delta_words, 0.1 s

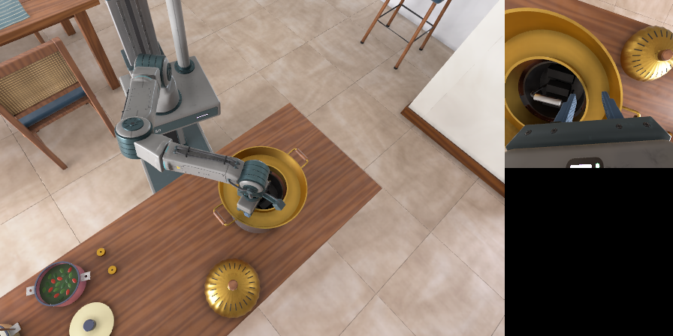R 65 925 323, 5 100 -2, -48 0 -88, 48. Base. Camera 1143, 6 89 45, 100 -7 0

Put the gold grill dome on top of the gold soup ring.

R up 31 near 33 tipnear 5 cw 4 tipright 7 B500500500
